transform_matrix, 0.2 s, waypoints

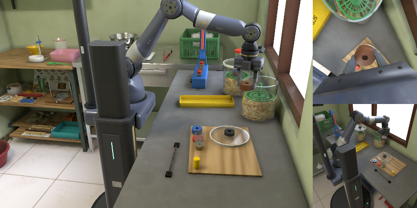R -4 -558 221, 0 1 -100, -32 -95 -1, 53. Base. Camera -1236 -492 681, 88 24 -41, 25 -97 -5
matrix: 0.948 -0.319 0.000 -0.004 -0.319 -0.948 0.008 -0.558 -0.003 -0.007 -1.000 0.221; gripper: 0.053
base: 0.000 0.000 0.000

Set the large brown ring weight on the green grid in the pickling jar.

matrix: 0.948 -0.318 0.004 0.052 -0.318 -0.948 0.004 -0.588 0.002 -0.005 -1.000 0.222; gripper: 0.043
base: 0.000 0.000 0.001
